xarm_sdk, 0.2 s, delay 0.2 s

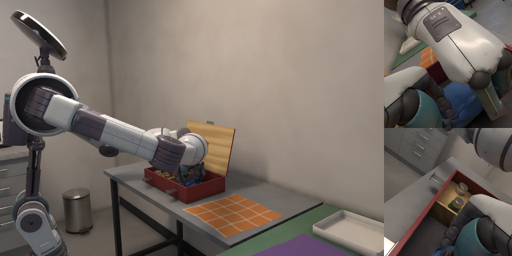R 643 -29 892, -1 -1 -100, -18 98 0, 0, tips 21 45 152, 29 65 154, 6 66 154. L 738 -9 892, 0 0 -100, -17 99 0, 0, tips 22 -48 152, 29 -68 154, 6 -65 153. Base. Camera -75 -1516 1493, 46 87 -18, 88 -47 -3
right.set_servo_cartesian([642.8, -29.0, 891.8, -179.8, -0.4, -169.4])
right.set_gripper_position(1)
right.move_thumb(20.6, 45.0, 152.4)
right.move_index(29.3, 64.9, 153.8)
right.move_middle(6.0, 66.1, 153.9)
left.set_servo_cartesian([737.8, -8.7, 891.8, 179.8, 0.1, -170.4])
left.set_gripper_position(0)
left.move_thumb(21.7, -48.2, 152.1)
left.move_index(29.0, -67.8, 153.8)
left.move_middle(6.3, -65.1, 152.9)
base.move(0.0, 0.0, 0.0)

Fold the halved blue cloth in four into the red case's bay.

right.set_servo_cartesian([641.7, -24.0, 881.9, -179.8, -0.2, -169.4])
right.set_gripper_position(0)
right.move_thumb(23.6, 64.4, 145.4)
right.move_index(28.8, 53.7, 149.3)
right.move_middle(5.9, 61.0, 150.7)
left.set_servo_cartesian([737.8, -4.9, 881.5, 179.8, 0.3, -170.4])
left.move_thumb(23.5, -66.3, 145.1)
left.move_index(28.8, -54.9, 148.8)
left.move_middle(6.5, -61.3, 151.0)
base.move(0.1, 0.1, 0.0)
